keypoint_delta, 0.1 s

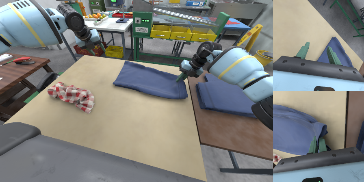R 269 395 421, -30 95 6, 93 30 -21, 7. L -233 270 546, 10 87 48, 95 -23 22, 60. Base. Camera 443, 0 77 64, 100 0 0

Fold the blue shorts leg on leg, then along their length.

R496494501504501499496499501 L500500500 B500500500
